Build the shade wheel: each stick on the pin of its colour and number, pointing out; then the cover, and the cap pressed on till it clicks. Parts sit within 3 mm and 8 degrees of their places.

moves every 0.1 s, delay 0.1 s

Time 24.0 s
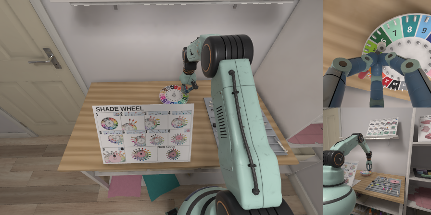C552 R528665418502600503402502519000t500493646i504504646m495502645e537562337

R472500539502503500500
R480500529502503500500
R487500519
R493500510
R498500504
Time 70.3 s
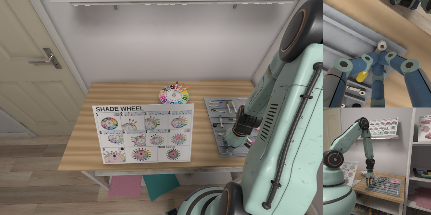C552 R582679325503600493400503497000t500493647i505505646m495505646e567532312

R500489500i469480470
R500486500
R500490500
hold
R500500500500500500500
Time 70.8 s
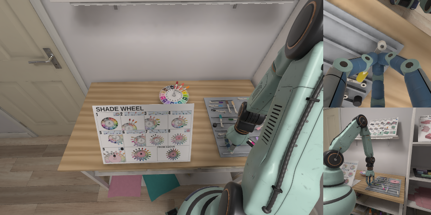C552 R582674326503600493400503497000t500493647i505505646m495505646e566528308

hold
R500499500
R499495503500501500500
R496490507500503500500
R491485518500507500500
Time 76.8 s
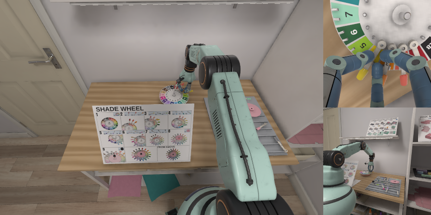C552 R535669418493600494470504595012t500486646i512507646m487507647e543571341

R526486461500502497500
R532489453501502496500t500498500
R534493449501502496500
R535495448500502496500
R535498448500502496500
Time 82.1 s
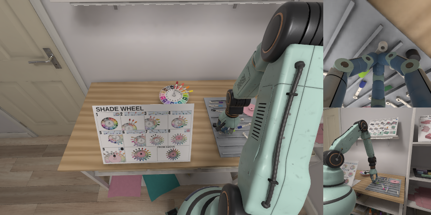C552 R582676350511599499481504598000t500494647i505505647m495505647e562535316

R497489503
R491482511500501500500
R485478521500502501500
R477479532500504501500
R471482540500505500500
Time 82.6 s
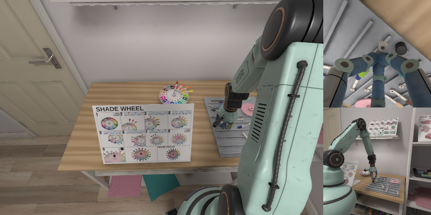C552 R577668356510599498484503599000t500494647i505505647m495505647e556531314

R468487545499505500500
R467491546499505500500
R466495547500505500500
R467498546501505501500
R466500546500505501500
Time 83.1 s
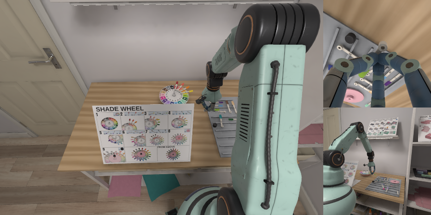C552 R559662381510599496493505600000t500494647i505505647m495505647e547540323

R466503546500505500500
R467506545501505500500
R468507544501504500500
R473509538500504500500
R478511530501503501500
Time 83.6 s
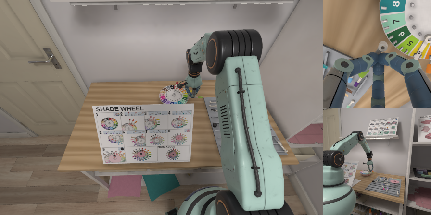C552 R540665405510599494502506600000t500494647i505505647m495505647e539559336

R486511520501502501500
R493510511
hold
hold
R500500500
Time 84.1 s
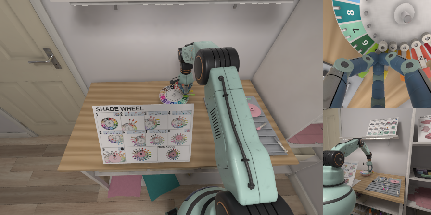C552 R535669413509599494505505600000t500494647i505505647m495505647e537567339

hold
R500501500
R501502500
R501503500501501500500
R500503500
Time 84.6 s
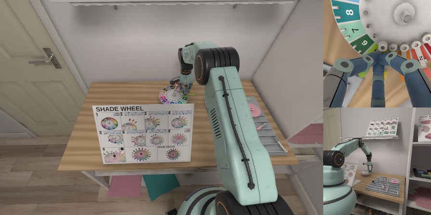C552 R535670413509599495506504600000t500494647i505505647m495505647e537568339

R500502500
R500503500
R500504500
R500505500
R500504500
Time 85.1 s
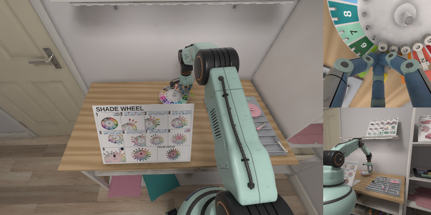C552 R535672413509599495506504600000t500494647i505505647m496505647e537568340

R500503500
hold
hold
R500500500
hold
hold
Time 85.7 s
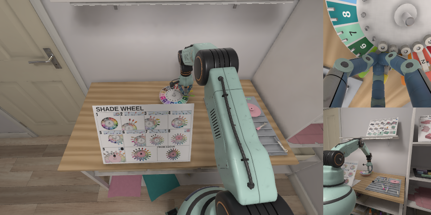C552 R535672413509599495506504600000t500494647i505505647m496505647e537568340

hold
Rt500526482i470480472m530480472
Rt500516489i481487483m519486483
Rt500500497i498496496m501496496
Rt500492500i508502500m492502500
Rt500492500m491502500
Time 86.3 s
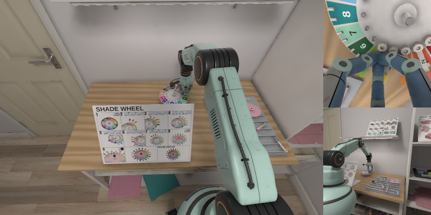C552 R535672413509599495506504600001t500492645i507505646m493505646e537568340

R500500500m493502501
hold
Rt500500501
Rt500501500m498502501
hold
Rm499502502
Ri503502502
Rm499502502
R500499500
R500495500m498503501
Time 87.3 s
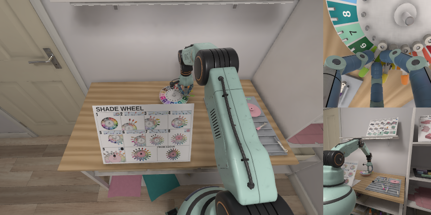C552 R535672413509599495506504600011t500486646i512507647m489506647e537568340

R504491498500504500500
R513488493501515500500i500500499m500500499
R523487487503526501500t500498500i501500499m499500499
R531489483504535501500
R536491480504541501500i501500500
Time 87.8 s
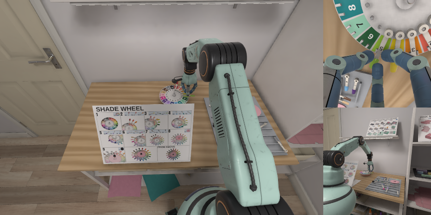C552 R544666408506600496542501591015t500485646i514508647m487508646e542558336

R536494480503543501500
R537495480503544501500
R537497480502543501500
R538497479502544502500
R536498479502543502500
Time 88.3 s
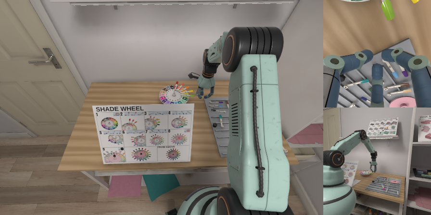C552 R562663398502600498592499538016t500484646i514508647m486508646e554548329

R537500479501543502500
R536501480500543502500
R537502480500544502500
R537502480500543502500
R536504480499542502500
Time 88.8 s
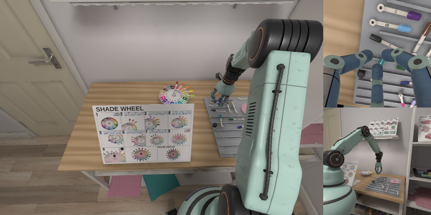C552 R583664387496600501590504457016t500484646i514508647m486508646e566543323

R536507480499543503500
R537509479499543503500
R537511480498542503500
R534514481497540503500
R528517484498534502500
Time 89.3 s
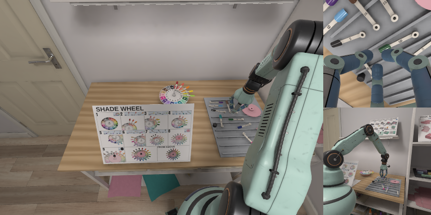C552 R603668376491600503530505405016t500484646i514508647m486508646e579545320

R520518489498524502500
R512516494499514501500
R505511498500505500500
hold
hold
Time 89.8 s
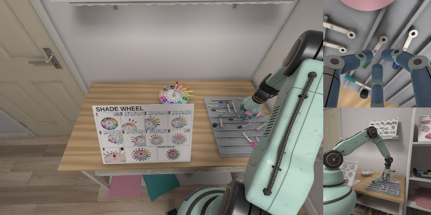C552 R611676372489599504498504400016t500484646i514508647m486508646e584549321

hold
R499503500500500498500
R499506500500501495500
R498509500500501493500
R497511500500501492500
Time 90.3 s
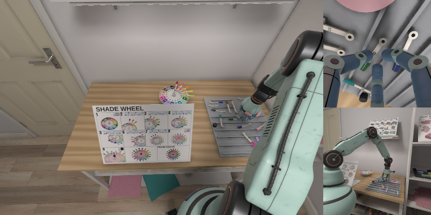C552 R610678372496600504497504400016t500484646i514508647m486508646e582549322

R498510500
R499507500500500498500
R500504500
hold
Rt500498501i500502500
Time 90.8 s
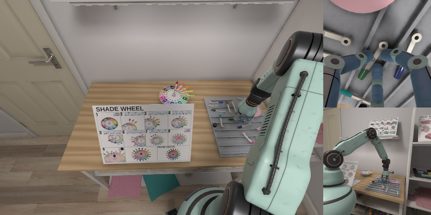C552 R610682372501600504497504400014t500485646i514507646m486508646e581550323

Rt500503501i496499500m504498500
hold
Rt500504500m504498500
Rt500505500i496499500m504497500
Rt500505500i496498500m504497500
Rt500499500i496498500m504497500
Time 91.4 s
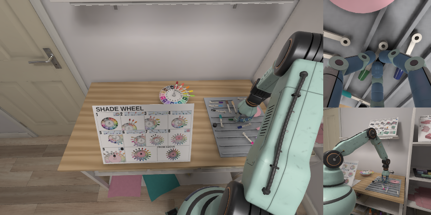C552 R610682372500600504497504400005t500490647i509506647m491506647e581550323

Rt500499499i501500500m505496499
Rt500507497i494496496m507495496
Rt500518491i482489487m519488486
Rt500526484i471483475m528483474
Rt500526482i470482472m530482471
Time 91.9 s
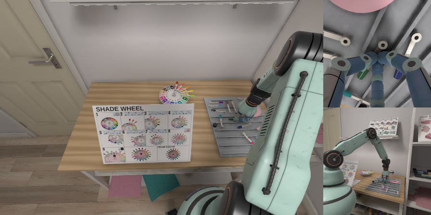C552 R610682372500600504497504400000t500493646i506505645m495504646e581550323

Ri471482473m529482472
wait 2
R500499500
R500496500
R500491500
R500486500
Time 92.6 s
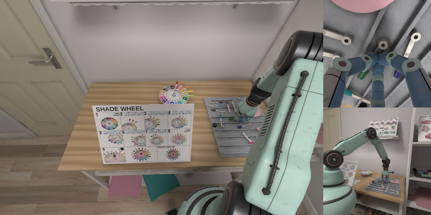C552 R610679372500600504497504400000t500493646i505505645m496505646e581549322

R500487500
R500493500
hold
hold
R499495501500499500500
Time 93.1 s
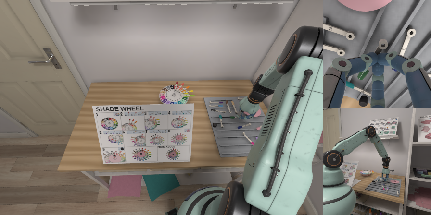C552 R610676372500600504497504400000t500493646i505505645m496505646e580547321

R496489502499496500500
R488483505499487500500
R479480510499478500500
R470482514499469500500
R464484517499462500500
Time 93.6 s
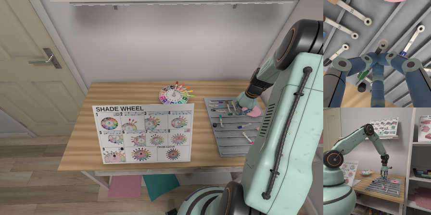C552 R599667377500600502536502407000t500493646i505505645m496505646e573542320

R462488519499459500500
R460490520499457500500
R459493519499457501500
R460495519500457501500
R460498519500457501500
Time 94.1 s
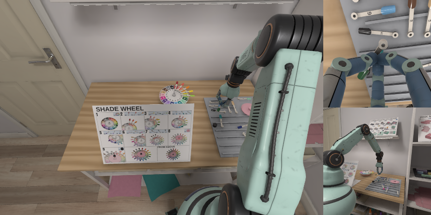C552 R579663386499600501589501455000t500493646i505505645m496505646e562542323

R460500520499457501500
R459501520499457501500
R460502519500458502500
R461503519500458502500
R460503519500457502500
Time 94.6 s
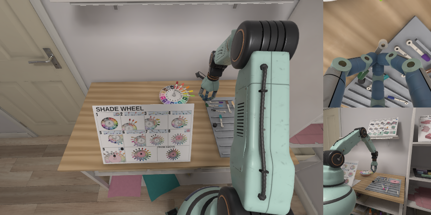C552 R557663397498600498594503535000t500493646i505505645m496505646e551547329

R460505519500458502500
R462507519500459502500
R467509516500464502500
R473509513501471502500
R482509508501481502500
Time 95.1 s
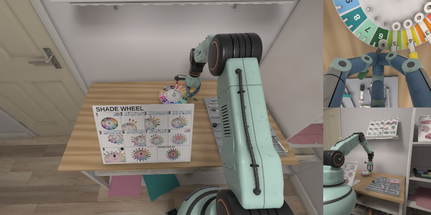C552 R536667406497600497544505590000t500493646i505505645m496505646e542557335

R491509504500490501500
R496505502
hold
hold
hold
R501501500
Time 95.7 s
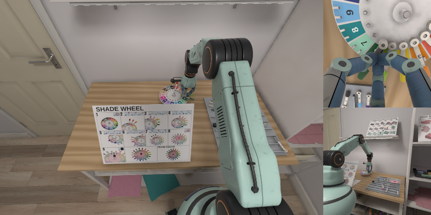C552 R534669407496600496540505592000t500493646i505505645m496505646e541560336

R501503500500499501500
hold
R500502500
R500503500
R500504500
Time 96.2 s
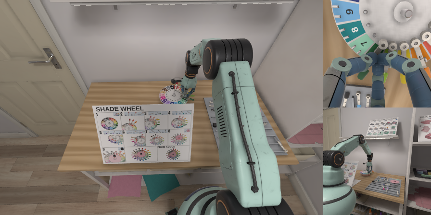C552 R535671407496600496539505592000t500493646i505505645m496505646e541560337

R500504500
R500505500
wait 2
Ri472482474m528482473
Rt500518488i479486482m521486481
Rt500505496i494495495m506495494
Rt500495500i505502500m494502500
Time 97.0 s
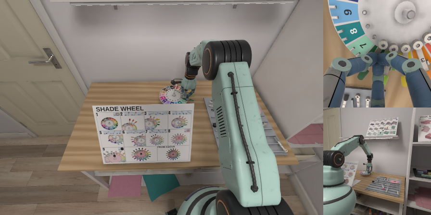C552 R535672407496600496539505592000t500492645i506504645m495504645e541561337

Rt500493501i507502501m493503501
Rt500493502
Rt500494502m494502503
Rt500498501i501501501m493502503
Rt500501500m492502503
